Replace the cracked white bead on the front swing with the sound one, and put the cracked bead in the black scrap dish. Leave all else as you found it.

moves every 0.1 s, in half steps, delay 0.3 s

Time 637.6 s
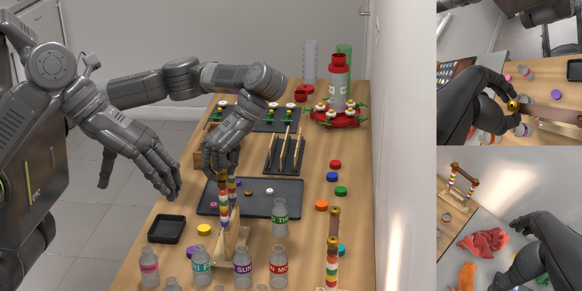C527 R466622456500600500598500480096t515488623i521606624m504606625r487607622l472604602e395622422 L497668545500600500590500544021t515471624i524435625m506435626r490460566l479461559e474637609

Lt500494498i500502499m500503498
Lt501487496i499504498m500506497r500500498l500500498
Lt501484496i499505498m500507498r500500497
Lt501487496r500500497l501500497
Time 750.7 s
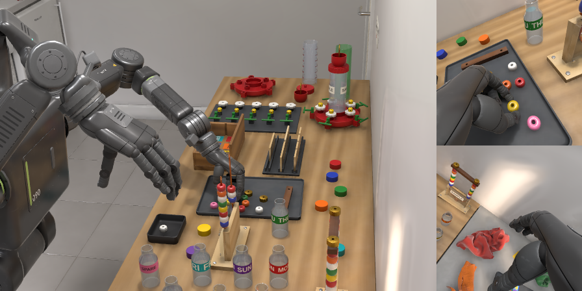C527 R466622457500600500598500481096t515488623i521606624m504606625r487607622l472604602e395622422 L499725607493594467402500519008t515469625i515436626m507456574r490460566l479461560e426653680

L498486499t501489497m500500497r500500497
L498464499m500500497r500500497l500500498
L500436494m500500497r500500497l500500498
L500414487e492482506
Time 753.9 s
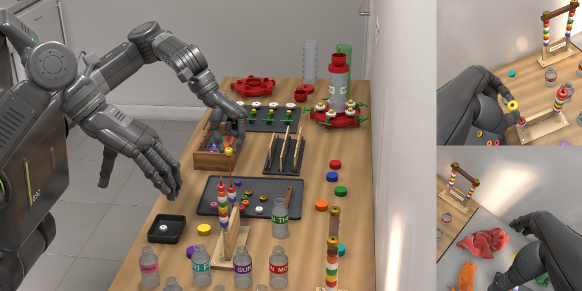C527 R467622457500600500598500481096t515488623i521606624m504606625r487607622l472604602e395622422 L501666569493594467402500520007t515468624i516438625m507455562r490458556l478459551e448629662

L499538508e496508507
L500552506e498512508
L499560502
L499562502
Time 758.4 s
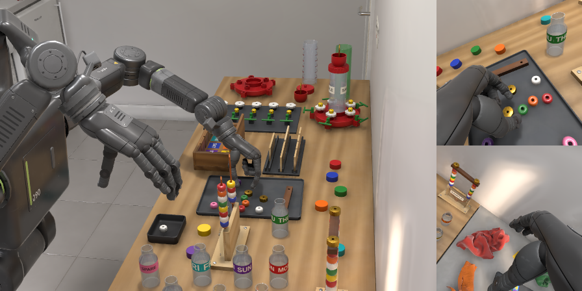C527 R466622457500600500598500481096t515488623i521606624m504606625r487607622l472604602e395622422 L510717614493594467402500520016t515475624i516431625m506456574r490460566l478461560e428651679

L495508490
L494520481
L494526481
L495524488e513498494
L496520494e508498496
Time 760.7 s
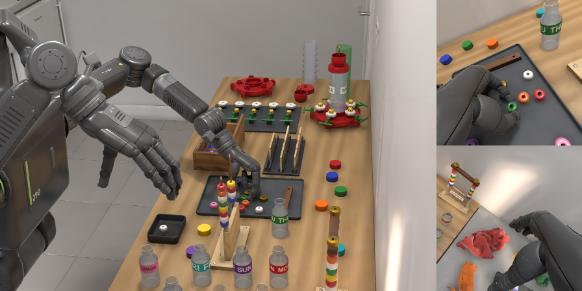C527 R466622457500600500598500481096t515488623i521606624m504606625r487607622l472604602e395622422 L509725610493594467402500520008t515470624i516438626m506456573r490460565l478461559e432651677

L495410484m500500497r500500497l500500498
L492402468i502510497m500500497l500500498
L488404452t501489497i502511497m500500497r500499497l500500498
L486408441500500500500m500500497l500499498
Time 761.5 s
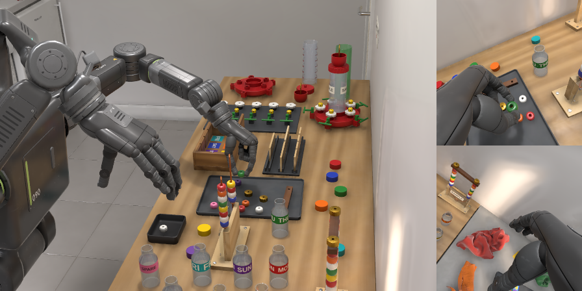C527 R466622457500600500598500480096t515488623i521606624m504606625r487607622l472604602e395622422 L508699602493594467402500520006t515469624i516439625m507456565r490459558l479460552e431647678

L487410437m500500499r500498499l500499499
L486416439
L487422443e527454469
L490438455e523460469
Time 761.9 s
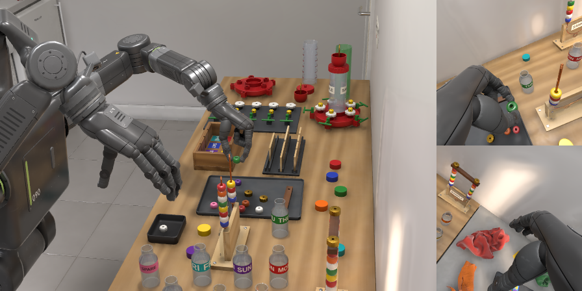C527 R466622457500600500598500480096t515488623i521606624m504606625r487607622l472604602e395622422 L505683590493594467402500520007t515469624i516439625m507455564r490459557l478459552e437639673

L493456470e513472481
L494476485
hold
L498496499
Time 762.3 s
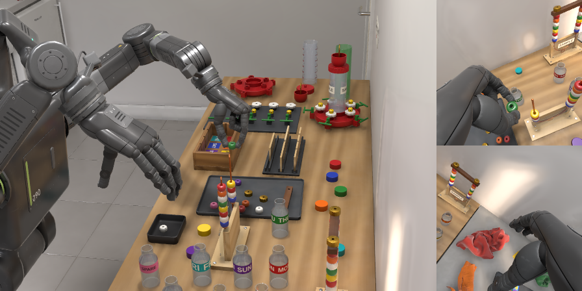C527 R467622457500600500598500480096t515488623i521606624m504606625r487607622l472604602e395622422 L503666577493594467402500520007t515469624i516439625m507455563r490457556l478458551e443631667

hold
hold
hold
hold
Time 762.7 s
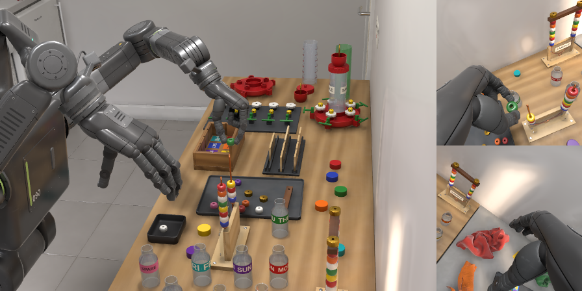C527 R466622457500600500598500481096t515488623i521606624m504606625r487607622l472604602e395622422 L502663575493594467402500520007t515469624i516439625m507455563r490457556l478458551e444629665

L499500504
hold
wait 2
L495498484
L492500468
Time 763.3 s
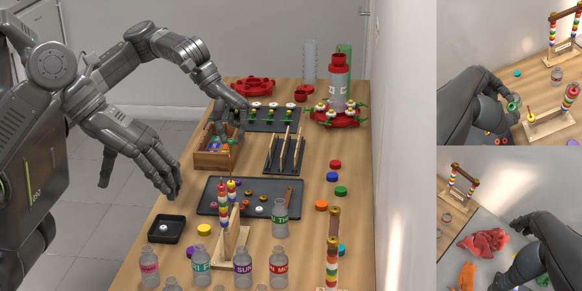C527 R467622457500600500598500481096t515488623i521606624m504606625r487607622l472604602e395622422 L502663575493594466402500520007t515469624i516439625m507455563r490457556l478458551e444629665

L491502463
L492506472
L494510485
L497514497
L497516501
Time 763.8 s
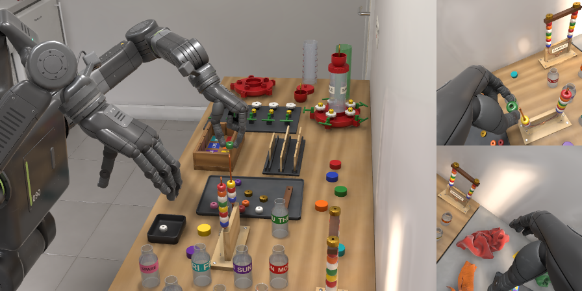C527 R466622457500600500598500480096t515488623i521606624m504606625r487607622l472604602e395622422 L502663570493594467402500520007t515469624i516439625m507455563r490457556l478458551e447628663

L499518504
L499522504
L500528506
L500538506e498510506
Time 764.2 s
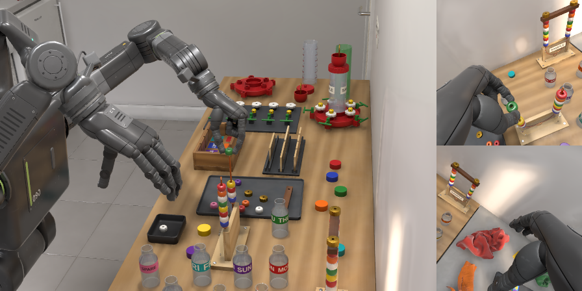C527 R467622457500600500598500481096t515488623i521606624m504606625r487607622l472604602e395622422 L501666568493594467402500520007t515469624i516439625m507455563r490457556l478458551e448628662

L500550506
L499556504
L499558502
L499544502
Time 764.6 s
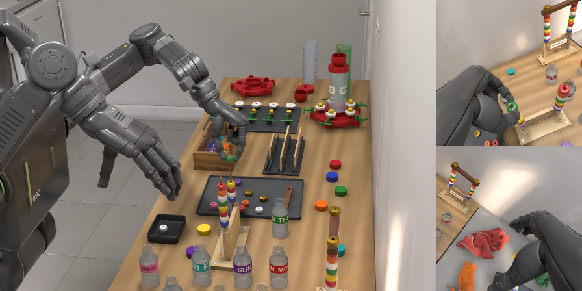C527 R467622456500600500598500481096t515488623i521606624m504606625r487607622l472604602e395622422 L501671569493594466402500520007t515469624i516439625m507455563r490457556l478458551e448631663

L499526502
L497512501
hold
hold
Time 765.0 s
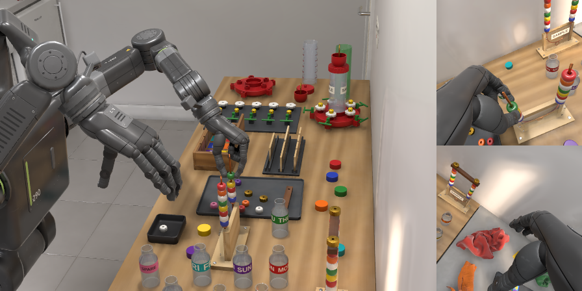C527 R467622457500600500598500481096t515488623i521606624m504606625r487607622l472604602e395622422 L502683569493594467402500520007t515469624i516439625m507455563r490457556l478458551e449635663

hold
Lt502492498i501507498
Lt500498499i500502499
Lt500501500i500499500
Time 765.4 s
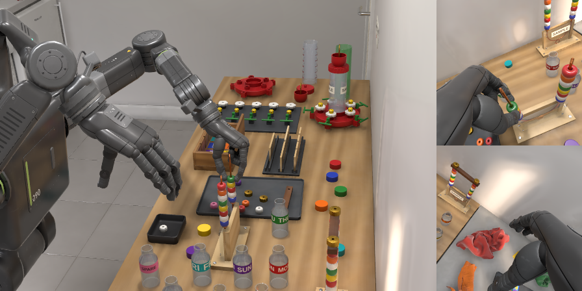C527 R466622457500600500598500481096t515488623i521606624m504606625r487607622l472604602e395622422 L501685569493594467402500520007t515469624i516439625m507455563r490457556l478458551e449635663

Lt500501500i500499500
Lt500502500i500498500
Lt500502500i500498500
Lt500505500i500495500m500500502r500501502l500501501
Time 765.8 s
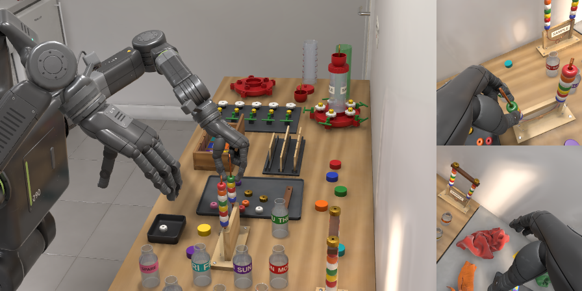C527 R467622457500600500598500481096t515488623i521606624m504606625r487607622l472604602e395622422 L501685569493594467402500520009t515470624i516438625m507455563r490457556l478458551e449635663

Lt500503500m500501506r500503503l500501503
Lt500502500i499497500r500502506l500501504
Lm500500506r500500505l501502506
L500496506m500500506r500500503
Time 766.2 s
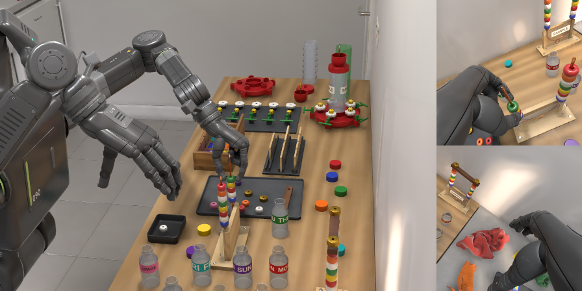C527 R467622457500600500598500481096t515488623i521606624m504606625r487607622l472604602e395622422 L501685569493594467402500520012t515472624i516435625m507455563r490457556l478458551e449635663

L504490527t500501500r500500502l500500502
L511490550r500500502l500500502
L521502570r500500502e461512536
L531522579r500500502
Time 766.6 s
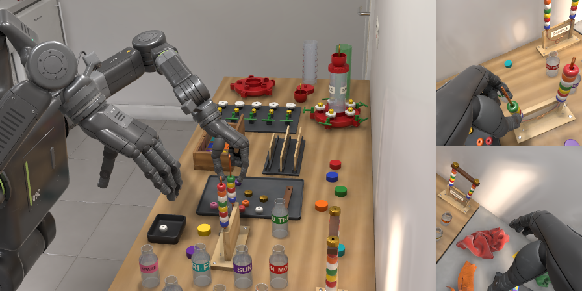C527 R467622457500600500598500481096t515488623i521606624m504606625r487607622l472604602e395622422 L501685569493594467402500520016t515474624i515432625m507456570r490459562l478460556e449636664

L542548572m500500501
L545570561r500501501
L548580552
L547582549
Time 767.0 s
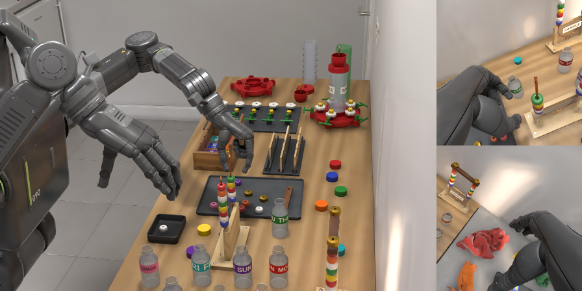C527 R466622457500600500598500481096t515488623i521606624m504606625r487607622l472604602e395622422 L506686582493594466402500520016t515475624i515432625m507456573r490459565l478461559e442638670

L539584542
L529584533e510520495
L515568518e511510493
L506548508
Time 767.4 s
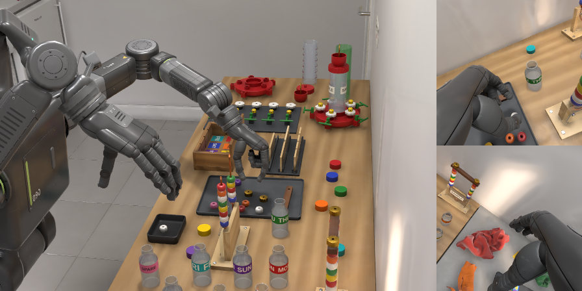C527 R467622457500600500598500480096t515488623i521606624m504606625r487607622l472604602e395622422 L515701594493594466402500520016t515475624i515432625m507456574r490460566l478461559e441645672

L499522502
hold
L497498497
hold
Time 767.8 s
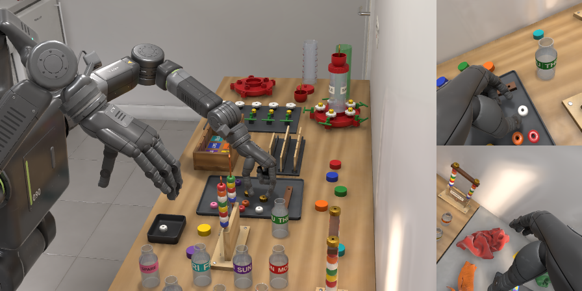C527 R467622457500600500598500481096t515488623i521606624m504606625r487607622l472604602e395622422 L520716598493594466402500520016t515475624i515432625m507456574r490460566l478461559e443648670

L498498499
L497504495
L496514486
L494522481
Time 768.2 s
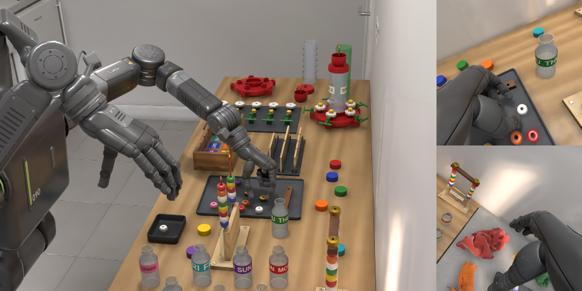C527 R467622457500600500598500481096t515488623i521606624m504606625r487607622l472604602e395622422 L520717598493594467402500520016t515475624i515432625m507456574r490460566l478461559e444648670

L494524485
L496522492
L499520497
L498512499
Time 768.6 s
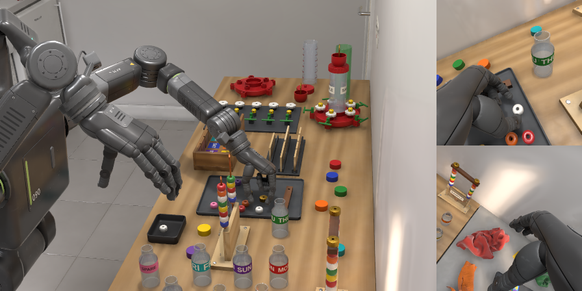C527 R467622457500600500598500480096t515488623i521606624m504606625r487607622l472604602e395622422 L519720596493594466402500520016t515475624i515432625m507456574r490460566l478461559e445649669

L497506501
hold
hold
Li500501500
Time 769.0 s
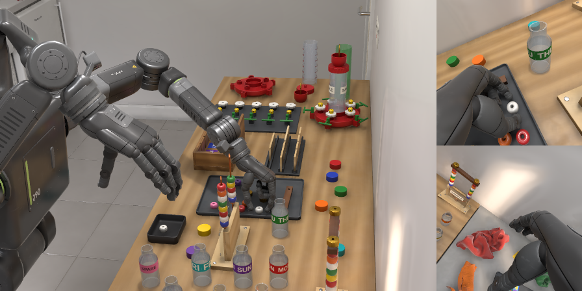C527 R467622457500600500598500481096t515488623i521606624m504606625r487607622l472604602e395622422 L519724595493594466402500520016t515475624i515432625m507456574r490460566l478461559e446651668

Lt500496500i500505500
hold
Li500506500
Lt500497501i501506500
Lt500497501i501506500
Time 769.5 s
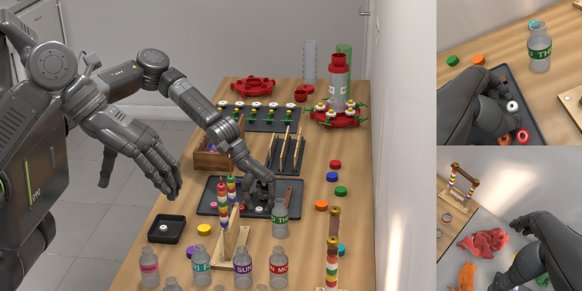C527 R467622457500600500598500481096t515488623i521606624m504606625r487607622l472604602e395622422 L519725595493594467402500520015t515475624i515433626m507456574r490460566l478461559e446651668

Lt500500499i500502499
Lt500495498i500506498m500500499l501500500
Lt501491497i501509497m500500497r500500497l501500498
Lt501488497i502510497
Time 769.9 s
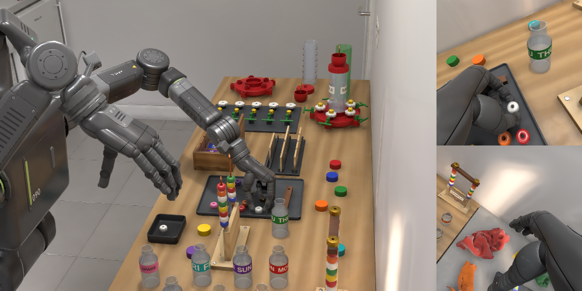C527 R467622457500600500598500481096t515488623i521606624m504606625r487607622l472604602e395622422 L519725595493594467402500520009t515471625i516438626m507456574r490460566l478461559e446651668

Lm500500497r500500497l501500497
L498482499i502511496m500500497r500500497
L498456499m500500497l500500498
L495426496t501489497m500500497r500500497l500500498
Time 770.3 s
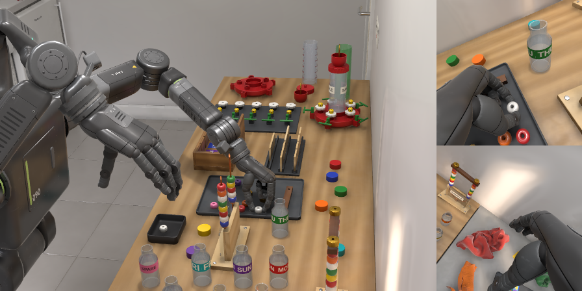C527 R467622457500600500598500481096t515488623i521606624m504606625r487607622l472604602e395622422 L519725595493594467402500520008t515471624i516440625m507456572r490460563l479460557e446651668

L489406488
L482394479i501510497m500500497r500499497l500499498e487466508
L472396470e490464505
L466396462500500500500m500500497r500499498l500499498e493466502
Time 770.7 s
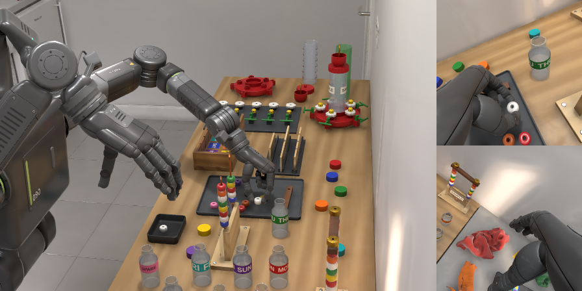C527 R467622457500600500598500481096t515488623i521606624m504606625r487607622l472604602e395622422 L518715595493594466402500520008t515471624i516440625m507456568r490460560l479460554e445649669

L465400459e497470497
L465398459m500499497r500499499l500499498e500464494
L463400459
L465400459
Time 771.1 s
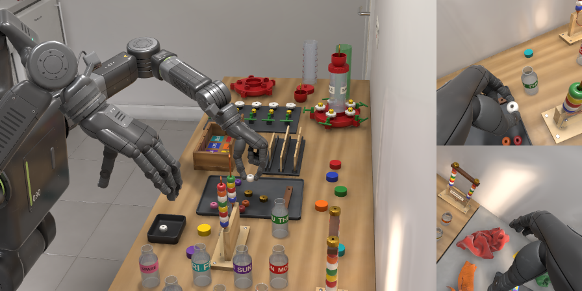C527 R467622457500600500598500481096t515488623i521606624m504606625r487607622l472604602e395622422 L513694588494594466402500519008t515470624i516440625m507456565r490459557l478459552e442642670

L464406461r499499499
L471416467
L476436475
L486462485
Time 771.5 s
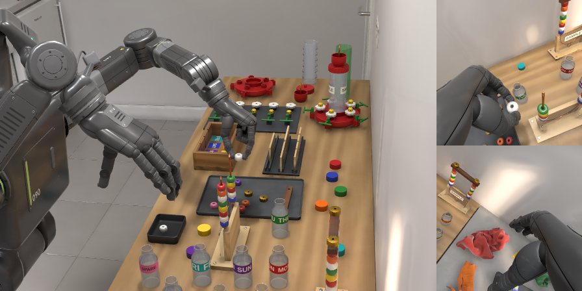C527 R466622457500600500598500481096t515488623i521606624m504606625r487607622l472604602e395622422 L506674580494594466402500520008t515470624i516440625m507455563r490458557l478458551e443635669

L494482494
hold
hold
L499500497e499492497
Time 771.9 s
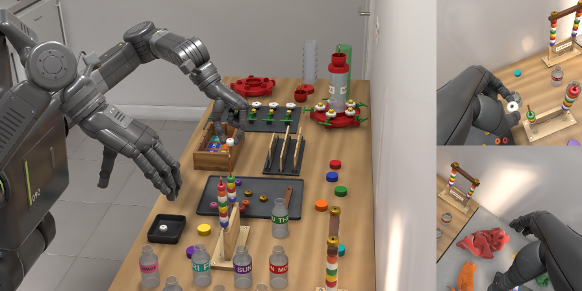C527 R466622456500600500598500481096t515488623i521606624m504606625r487607622l472604602e395622422 L502663575494594467402500520008t515470624i516440625m507455562r490458556l478458551e444630666

L497500484
L493498470
L492502468
L494506475
L496510486
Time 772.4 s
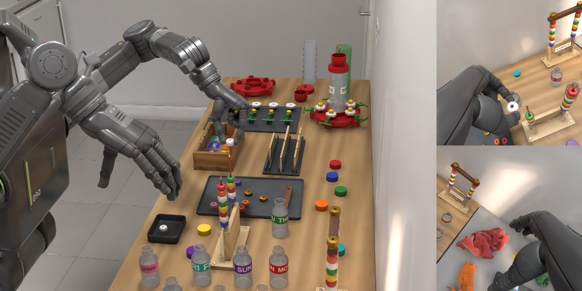C527 R467622457500600500598500480096t515488623i521606624m504606625r487607622l472604602e395622422 L502663575493594466402500520008t515470624i516440625m507455562r490458556l478458551e444628665

L497514497
L497516501
L499516502
L499518502
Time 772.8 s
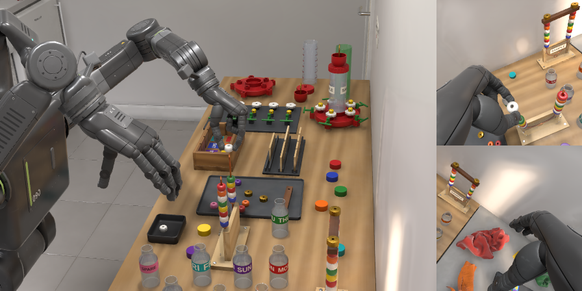C527 R467622456500600500598500481096t515488623i521606624m504606625r487607622l472604602e395622422 L501664569493594466402500520008t515470624i516440625m507455562r490458556l478458551e447627662

L499522504
L498530506
L500538506
L501546504e501512504
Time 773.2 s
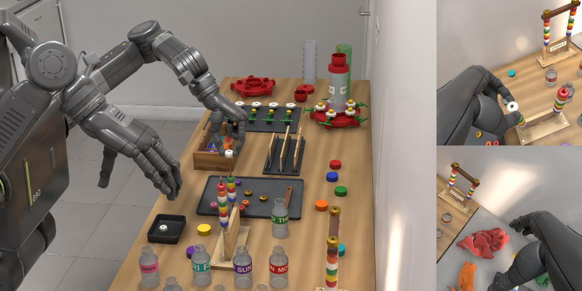C527 R467622457500600500598500481096t515488623i521606624m504606625r487607622l472604602e395622422 L501667569493594466402500520008t515470624i516440625m507455562r490458556l478458551e448629662

L499546504
L499536502
L497524501
hold
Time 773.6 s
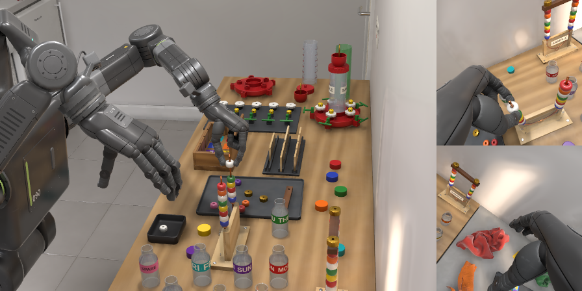C527 R466622457500600500598500481096t515488623i521606624m504606625r487607622l472604602e395622422 L502675569493594466402500520008t515470624i516440625m507455562r490458556l478458551e448632663

hold
L499498502
hold
hold
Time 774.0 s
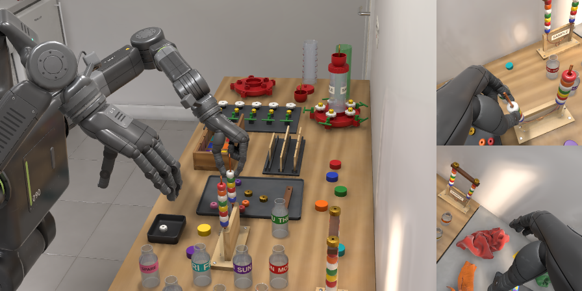C527 R467622457500600500598500481096t515488623i521606624m504606625r487607622l472604602e395622422 L502682570493594466402500520008t515470624i516440625m507455562r490458556l478458551e448633663

Lt501492498i501508498r500499500
Lt500497499i500503499
Lt500501500i500499500r500501500
Lt500501500i500499500r500501500
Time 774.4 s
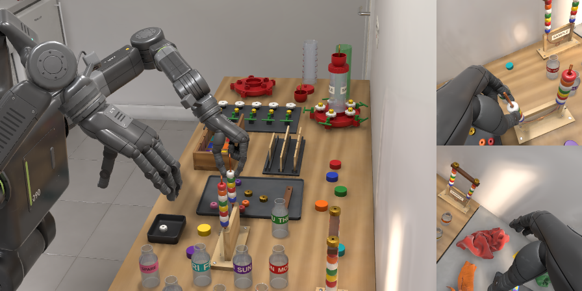C527 R466622456500600500598500481096t515488623i521606624m504606625r487607622l472604602e395622422 L502682570493594466402500520008t515470624i516440625m507455562r490458556l478458551e448633663

Lt500502500i500498500
Lt500502500i500498500
Lt500504500i500494500m500500502r500500501l500501501
L498498499r500502503
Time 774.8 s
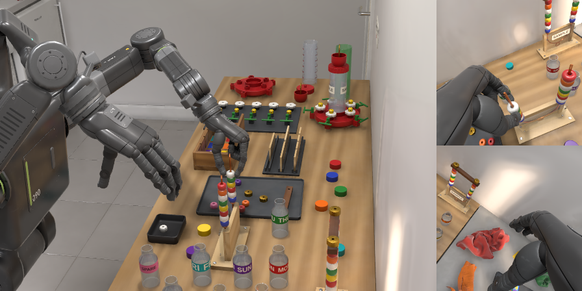C527 R466622457500600500598500481096t515488623i521606624m504606625r487607622l472604602e395622422 L502682570493594466402500520010t515472624i515438626m507455562r490458556l478458551e448633663

Lt500501500m500501507r500501506l500501504
Lm499500506l501502505
L498496506m499500506r500500503l501501506
L504492527m500501505r500500502l500500503
